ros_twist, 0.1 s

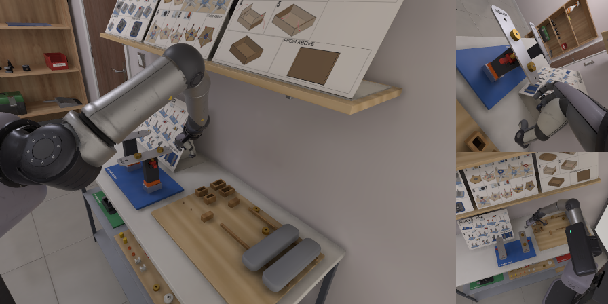R 543 -241 174, 13 -10 -99, 62 79 1, 31, tips 12 9 91, 13 69 92, 5 36 61, -8 34 55. Base. Camera -292 -486 655, 88 9 -47, 13 -99 5

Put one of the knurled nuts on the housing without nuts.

twist: {linear: {x: -0.038, y: -0.261, z: -0.135}, angular: {x: -0.23, y: -0.24, z: -0.10}}
gripper: {position: 0.031}
thumb: {thumb_x: 0.000, thumb_y: 0.000, thumb_z: 0.000}
index: {index_x: 0.000, index_y: 0.000, index_z: 0.000}
middle: {middle_x: 0.000, middle_y: 0.000, middle_z: 0.000}
ring: {ring_x: 0.000, ring_y: 0.000, ring_z: 0.000}
cmd_vel: {linear: {x: 0.000, y: 0.000}, angular: {z: 0.00}}
